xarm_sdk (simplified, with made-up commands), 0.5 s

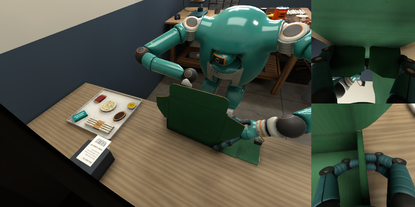R 561 -118 21, 72 -5 -70, -5 -100 2, 5, tips 0 -13 128, 12 9 129, -12 10 129. L 514 104 23, -1 -77 -64, 100 -1 0, 126, tips 0 90 136, 12 -71 147, -12 -78 143. Base. Camera 977 113 576, -59 -44 -67, -54 84 -8
right.set_servo_cartesian([560.9, -117.6, 20.9, 178.2, -45.8, -1.5])
right.set_gripper_position(36)
right.move_thumb(0.0, -12.8, 128.3)
right.move_index(11.5, 9.3, 129.1)
right.move_middle(-11.5, 10.0, 129.2)
left.set_servo_cartesian([514.4, 104.2, 23.0, 179.9, 50.3, 89.5])
left.set_gripper_position(850)
left.move_thumb(0.0, 89.9, 135.5)
left.move_index(11.5, -71.0, 147.1)
left.move_middle(-11.5, -77.7, 143.1)
base.move(0.0, 0.0, 0.0)

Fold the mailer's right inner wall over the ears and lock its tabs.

right.set_servo_cartesian([560.2, -117.4, 9.6, 177.7, -46.3, -1.2])
right.set_gripper_position(171)
right.move_thumb(0.0, -22.4, 128.6)
right.move_index(11.5, 20.8, 130.2)
right.move_middle(-11.5, 20.4, 129.5)
left.set_servo_cartesian([514.5, 103.4, 22.1, 180.2, 50.2, 89.3])
left.move_thumb(0.0, 82.0, 139.5)
left.move_index(11.5, -58.1, 151.0)
left.move_middle(-11.5, -74.8, 144.0)
base.move(-0.1, 0.0, 0.0)
